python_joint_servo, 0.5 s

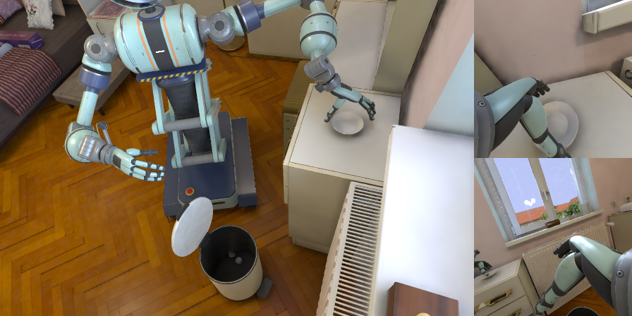R joints 39 31 -30 109 -98 51 -150, 529 -14 851, -18 85 -50, 88 37 30, 96, tips 15 -12 123, 21 106 124, 4 106 125, -13 107 122. L joints 45 106 -58 117 49 -67 115, 409 626 771, 30 1 -95, -17 -98 -6, 96, tips 15 26 115, 21 -119 116, 4 -120 117, -13 -121 113. Torso joints 180. Camera 1115 298 1600, -59 -7 -80, 7 99 -14
right.servo_j([0.682, 0.540, -0.516, 1.911, -1.704, 0.887, -2.612])
right.gripper.move(0.096)
right.move_thumb(0.015, -0.012, 0.123)
right.move_index(0.021, 0.106, 0.124)
right.move_middle(0.004, 0.106, 0.125)
right.move_ring(-0.013, 0.107, 0.122)
left.servo_j([0.789, 1.849, -1.009, 2.040, 0.857, -1.177, 2.012])
left.gripper.move(0.096)
left.move_thumb(0.015, 0.026, 0.115)
left.move_index(0.021, -0.119, 0.116)
left.move_middle(0.004, -0.120, 0.117)
left.move_ring(-0.013, -0.121, 0.113)
torso.move(0.180)

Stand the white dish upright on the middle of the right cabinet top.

left.servo_j([0.891, 1.978, -1.012, 2.236, 0.797, -1.246, 2.375])
left.move_thumb(0.015, 0.026, 0.114)
left.move_index(0.021, -0.120, 0.115)
left.move_middle(0.004, -0.121, 0.116)
